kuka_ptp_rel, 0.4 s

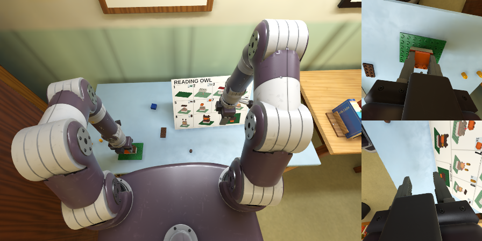R joints 9 28 27 109 1 15 -95, 387 -242 214, 0 0 -100, 100 -9 0, 49. L joints 10 27 70 82 74 0 90, 322 235 80, 1 0 -100, 9 100 0, 31. Torso joints 783. Base. Camera 6 -7 921, 48 -5 -88, -10 -99 0

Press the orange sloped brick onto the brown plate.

R: PTP_REL {A1 0.04, A2 -0.10, A3 0.05, A4 0.12, A5 0.05, A6 -0.10, A7 -0.09}
L: PTP_REL {A1 -0.06, A2 -0.64, A3 -1.04, A4 1.66, A5 0.05, A6 -0.01, A7 0.01}
L: GRIP(20.6)
